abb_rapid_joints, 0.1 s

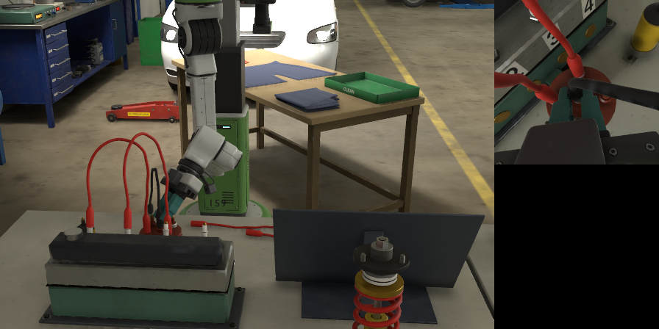R joints -33 -1 13 117 -37 -87 50, 786 -34 905, 58 -43 -69, -61 -79 -2, 16. Torso joints 483. Base. Camera 2138 318 1578, -93 -9 -36, -10 100 -1
MoveAbsJ [-33.2,-0.5,13.4,116.8,-36.9,-87.1,50.0], vmax, fine, tool0;
g_MoveTo 15.8;
Set_torso [483.3];
Set_base [0.0,0.0,0.0];

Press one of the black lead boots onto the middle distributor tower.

MoveAbsJ [-32.9,0.0,13.5,117.1,-35.9,-88.4,49.1], vmax, fine, tool0;
g_MoveTo 0.0;
